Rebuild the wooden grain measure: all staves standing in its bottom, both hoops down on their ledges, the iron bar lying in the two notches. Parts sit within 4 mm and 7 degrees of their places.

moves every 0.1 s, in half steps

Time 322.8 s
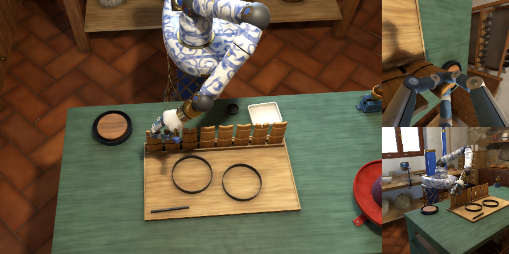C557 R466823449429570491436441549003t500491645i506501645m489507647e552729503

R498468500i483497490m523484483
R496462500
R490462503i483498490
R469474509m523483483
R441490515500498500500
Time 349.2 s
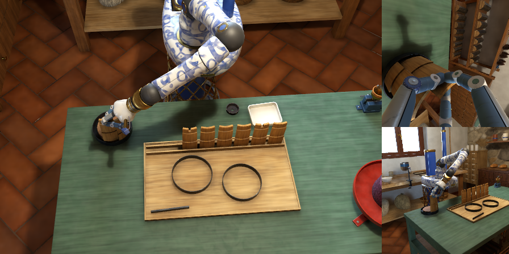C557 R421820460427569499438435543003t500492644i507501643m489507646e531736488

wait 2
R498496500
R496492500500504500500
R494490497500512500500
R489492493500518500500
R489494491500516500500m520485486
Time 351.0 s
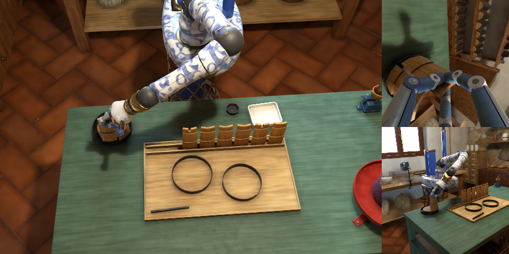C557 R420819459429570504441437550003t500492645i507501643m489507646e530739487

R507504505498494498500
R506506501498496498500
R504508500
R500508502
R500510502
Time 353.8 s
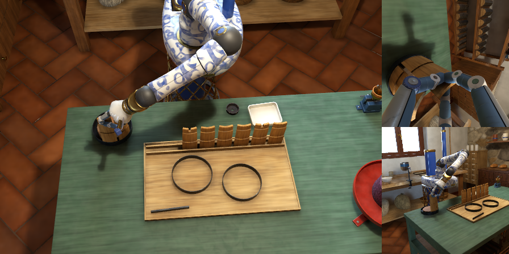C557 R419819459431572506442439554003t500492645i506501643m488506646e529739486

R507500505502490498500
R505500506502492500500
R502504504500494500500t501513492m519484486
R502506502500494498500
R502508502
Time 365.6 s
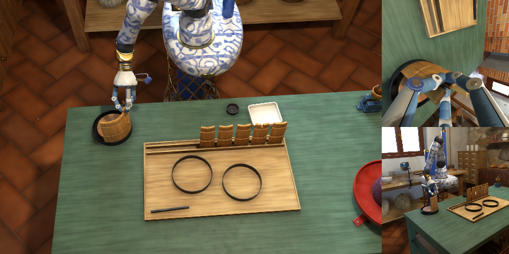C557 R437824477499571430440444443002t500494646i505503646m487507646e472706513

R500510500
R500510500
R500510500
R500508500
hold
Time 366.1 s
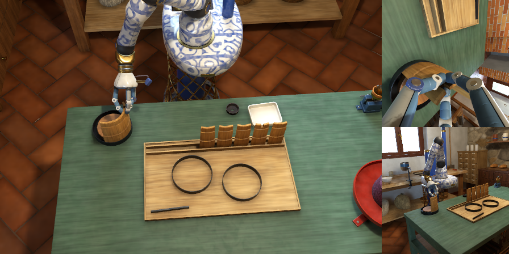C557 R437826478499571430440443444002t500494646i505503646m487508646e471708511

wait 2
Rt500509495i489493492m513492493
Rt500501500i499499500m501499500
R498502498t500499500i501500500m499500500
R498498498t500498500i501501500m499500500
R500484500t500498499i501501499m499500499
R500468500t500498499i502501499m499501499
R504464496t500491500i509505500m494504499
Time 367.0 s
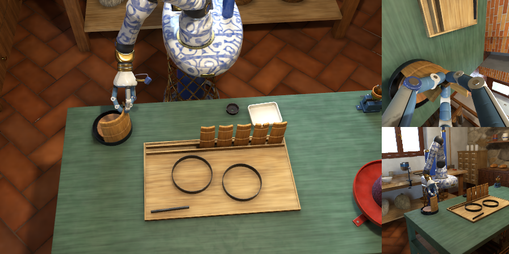C557 R436823477499571430440444444008t500491646i508505646m485509646e472705513

R509468489t500486501i512507501m490506500
R518478476500504500500m492504501
R529486463500512500500m497502501e542484496
R551492445500526500500m501499500
R570494434498538502500m503498500
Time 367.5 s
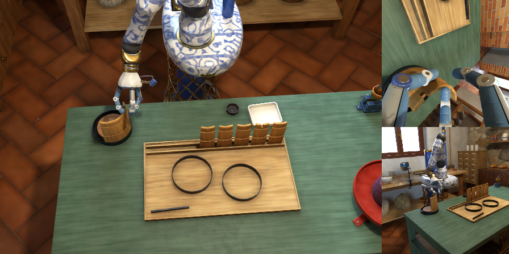C557 R443817469492571430434444450032t500477647i520511647m477513647e483699515

R592494432498548502500m503498500
R605492437498554502500e644490493
R608492448500556502500e663500500
R603492463500552502500e669514509
R596490474500548502500e676530521
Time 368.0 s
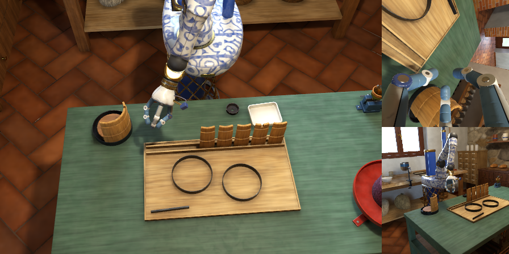C557 R468816455461571441420443484030t500477647i520512647m480512647e519698514

R589490482500544504500e684550536
R583492487500540502500e709592552
R585492487498540500500e735656574
R591484486496540502500e707692588
R599484487496538502500e642680582
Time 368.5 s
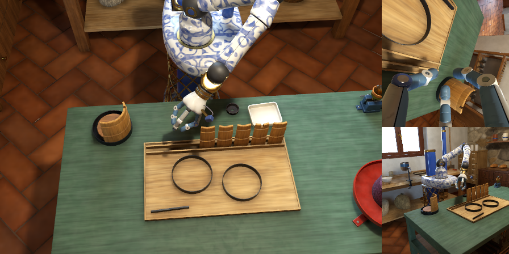C557 R491814452442571460419443515030t500477647i520512647m480512647e572727530

R594486498500542504500e583652559
R600492501502548504500e547624532
R603496503502548504500e523592510
R585500505500540504500e508556495
R560502503500528502500e501534490
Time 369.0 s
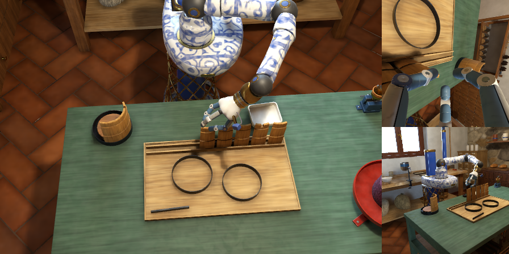C557 R517812453429569486433441545030t500477647i520512647m480512647e585756539

R542506500502514500500
R526506500
hold
R500500500
hold
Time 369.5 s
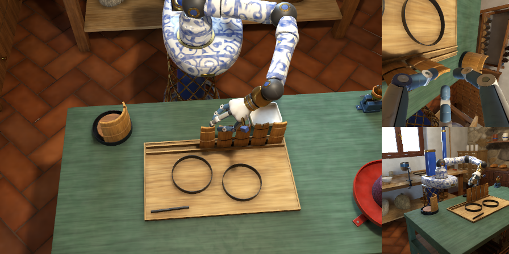C557 R524813454428569491436440548030t500477647i520512647m480512647e585759538

hold
R494506501
R488512499
R482524500
R476534500
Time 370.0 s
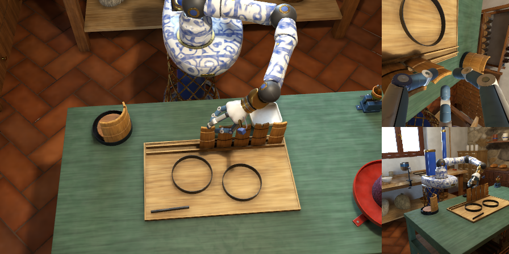C557 R521817454428569491436440548030t500477647i520512647m480512647e585760537

R476538500
R480538498t500503500i497498500m503498500
R488530499t500505500i495497500m505497500
R492518499t500505500
R496508500t500505500i495497500m505497500
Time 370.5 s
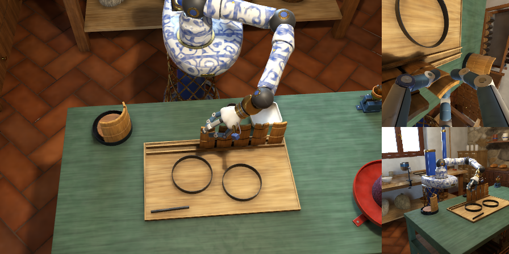C557 R517824453428569491436440548020t500482647i516509647m484509647e584763535

R498502500t500505500i495497500m505497500
Rt500505500i495497500m505497500
Rt500505500i495497500m505497500
Rt500505500i495497499m501500499
Rt500506500i499500499
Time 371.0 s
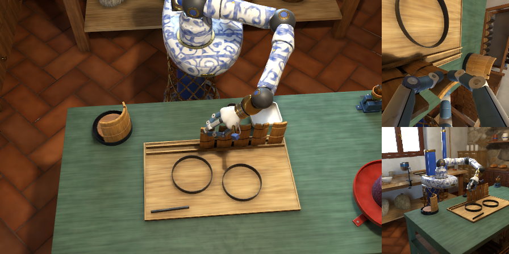C557 R517824453428569491436440548010t500489647i511506647m486508648e584763535

Rt500506499
Rt500506500
Rt500503498i494497498m507496497
Rt500508495i486492493m516490492
Rt500513490i480488486m523486485
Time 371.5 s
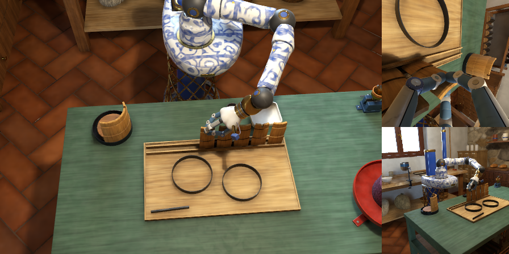C557 R517824453428569491436440548004t500493646i507503645m487508647e584763535

R500500500t500515490i481489486m523486484
R500498500i481490487
R500484500t500516491m523487485
R498468500
R498464502500498500500i482491487
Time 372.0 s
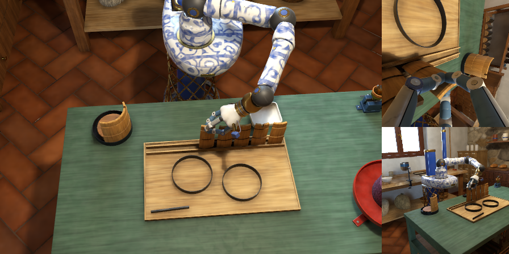C557 R517820453429569491436440548002t500493646i506502645m487507647e584762535

R496466498500494500500
R483470489500482500500
R464474481500470500500e499470506
R433474470500456500500
R408472464500448500500
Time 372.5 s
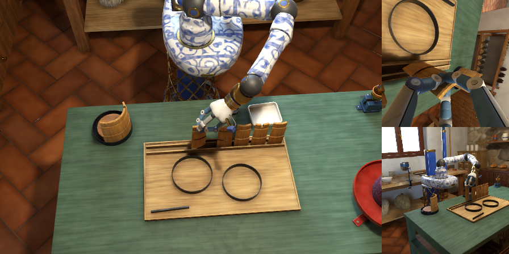C557 R506813447434570472425441530002t500493646i506502645m488508647e584752536

R397476471500444500500
R398482481500444500500
R403488496500450500500
R415490510500454500500
R425488515500454500500e274358470
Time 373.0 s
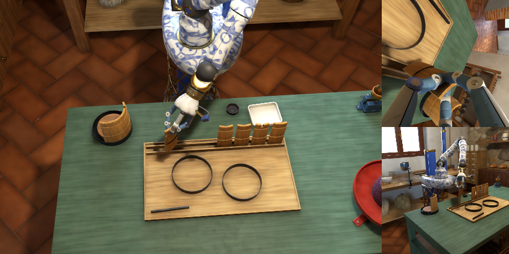C557 R482809444453570446420441492002t500493646i506502645m488508647e548706521

R430486522498450500500e297408494
R429490534498444498500e318440508
R428496550500440498500
R429502564502440498500
R434508576502438498500
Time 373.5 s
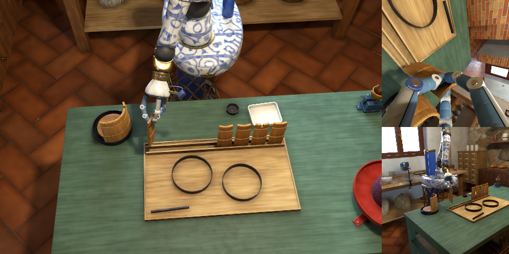C557 R464807456486569429435440454002t500493646i506502645m488508647e502691523

R437512586502438496500
R442516591504438498500
R442520595504438498500e414532483
R444520593504438498500
R444522589504438500500
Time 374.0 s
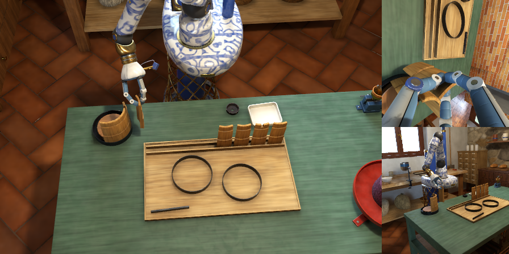C557 R451811479528569434470441425002t500494646i506502645m488508647e477696523

R441522581504438500500
R440524572504438500500
R437524556504440500500
R433522540504442502500
R440518521502452502500
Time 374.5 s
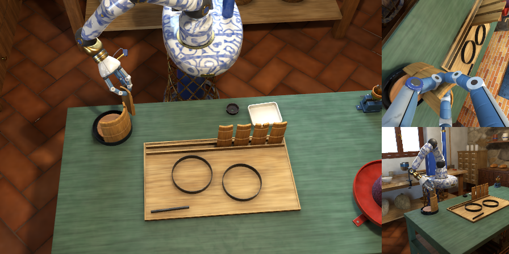C557 R435816495558570459514442420002t500494646i506502645m488508647e457712518

R452514504502464500500
R463510493502478500500
R469508491500490502500
R479506494
hold
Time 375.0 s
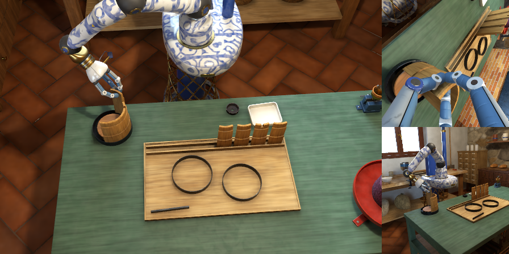C557 R427818494564571468525442422002t500494646i506502645m488508647e450721515

R498500498
hold
R500500500
R500500500500502500500
R502500500502504500500
R504500500502506498500
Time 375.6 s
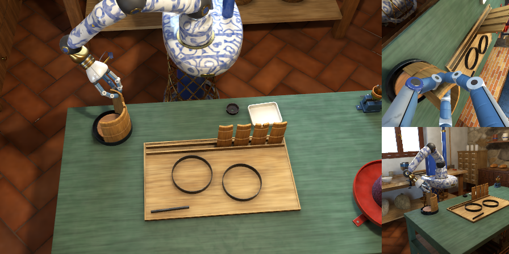C557 R428818494563571468524443421002t500494646i506502645m488508647e450721515

R504500498504508498500
R504500498504510498500
R506500495504510500500
R506500495504510500500
R504502496502510500500
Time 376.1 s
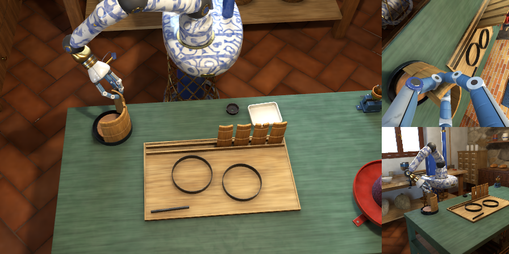C557 R429819493561571464516446418002t500494646i506502645m488508647e452720515

R504502496500512500500
R504500496500510500500
R504502498500508500500
R502506496500508500500
R502508498
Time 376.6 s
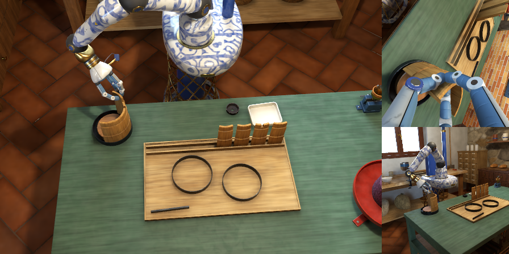C557 R429820492558571459508445417002t500494646i506502645m488508647e453719515

R502510500
R500510500
R500510500
R500510500
R500510500
